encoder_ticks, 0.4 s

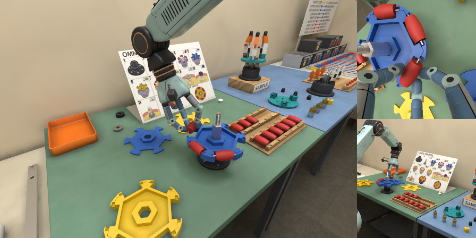R joints -6 37 75 -5 82 -12, 470 32 98, -41 -12 -90, 85 31 -43, 21, tips 0 -30 148, 11 7 147, -11 7 147. Torso joints 211. Base. Camera 183 350 376, 62 -60 -51, -71 -71 -2
1980,2473,2903,1987,2986,1913,21,0,-30,148,11,7,147,-11,7,147,211,0,0,2048

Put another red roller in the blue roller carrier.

1984,2480,2912,1993,2966,1912,6,0,-23,146,8,4,145,-8,3,145,211,0,0,2048
